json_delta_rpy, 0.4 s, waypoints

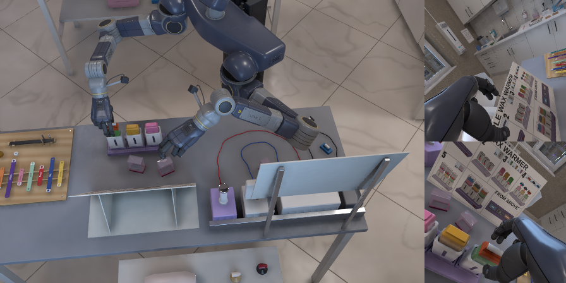R 507 -43 163, -3 4 -100, 52 85 2, 49, tips 14 15 125, 23 79 125, 7 78 125, -10 41 64, -22 39 58. L 423 308 364, 31 -13 -94, -95 -5 -31, 62, tips 15 -8 124, 24 -85 126, 6 -85 125, -10 -40 66, -22 -39 60. Base. Camera 740 992 1520, -32 -46 -83, -82 58 -1

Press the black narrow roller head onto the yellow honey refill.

{"right": {"position": {"x": 0.0, "y": 0.3, "z": 5.7}, "thumb": {"thumb_x": 0.1, "thumb_y": 0.1, "thumb_z": 0.0}, "index": {"index_x": 0.9, "index_y": 0.3, "index_z": 0.8}, "middle": {"middle_x": -0.8, "middle_y": -0.6, "middle_z": 0.9}, "ring": {"ring_x": 0.0, "ring_y": -0.5, "ring_z": 1.2}, "little": {"little_x": 0.0, "little_y": -0.1, "little_z": 1.4}}, "left": {"position": {"x": -0.2, "y": -0.1, "z": 0.0}, "rotation": {"roll": 0.4, "pitch": 0.2, "yaw": 0.0}, "grip": 0.65, "thumb": {"thumb_x": 0.2, "thumb_y": 0.8, "thumb_z": -0.1}, "index": {"index_x": -0.1, "index_y": 0.4, "index_z": -0.1}, "middle": {"middle_x": 0.0, "middle_y": -0.2, "middle_z": 0.0}, "ring": {"ring_x": 0.0, "ring_y": 0.0, "ring_z": 0.1}, "little": {"little_x": 0.2, "little_y": 0.0, "little_z": 0.1}}, "base": {"forward": -0.2, "left": 0.3, "turn_left": 0.0}}
